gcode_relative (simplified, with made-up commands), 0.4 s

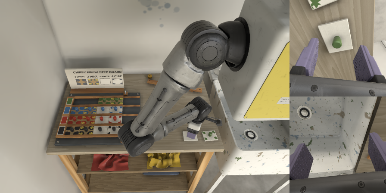R 222 -185 1028, -2 14 -99, -24 96 13, 94. L 152 143 881, 0 0 -100, -91 42 0, 60. Base. Camera -408 394 1743, 67 -2 -74, -2 -100 0

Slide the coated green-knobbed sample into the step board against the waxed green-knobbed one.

T2 G91 G1 X2.9 Y4.8 Z-24.7 A0.0 B0.0 C-0.5 S32.3
